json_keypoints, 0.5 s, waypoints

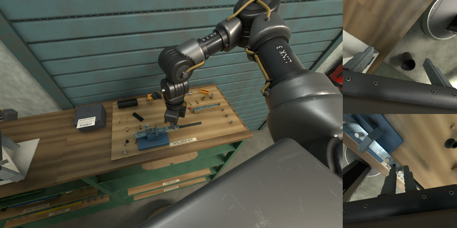R 435 -207 97, 0 0 -100, 74 -68 0, 17. L 469 303 191, 0 0 -100, -97 -23 0, 110. Base. Head -27 50. Camera 119 -35 594, 57 -29 -77, -45 -89 0
{"right": {"points": [435.1, -206.9, 217.1, 421.1, -195.0, 97.1, 448.2, -220.0, 97.1]}, "left": {"points": [469.7, 303.5, 310.7, 406.2, 288.3, 190.9, 532.8, 317.8, 190.5]}, "base": [0.0, 0.0, 0.000], "head": [-0.469, 0.871]}

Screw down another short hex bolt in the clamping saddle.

{"right": {"points": [433.0, -205.7, 216.9, 414.7, -208.6, 96.9, 451.3, -204.2, 96.9]}, "left": {"points": [469.3, 303.4, 310.8, 405.9, 288.3, 190.9, 532.5, 317.8, 190.7]}}
